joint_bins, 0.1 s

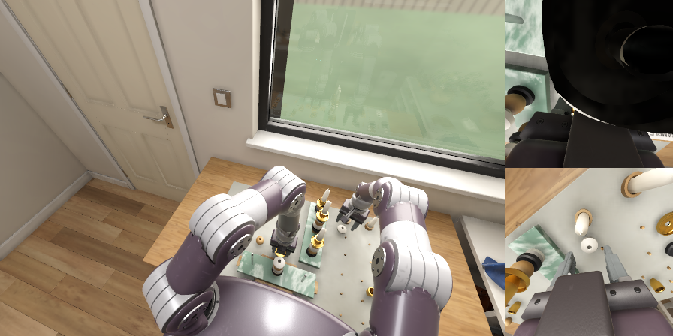R joints 4 68 15 61 0 36 17, 558 -226 79, 0 0 -100, -35 -94 0, 56. L joints -30 48 41 83 0 8 -151, 364 16 42, -1 0 -100, 1 100 0, 46. Torso joints 812. Base. Camera 20 24 907, 64 22 -74, 32 -95 0

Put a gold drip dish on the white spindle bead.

128 128 128 128 128 128 128 151 128 112 127 140 128 133 138 99 128 128 128 128
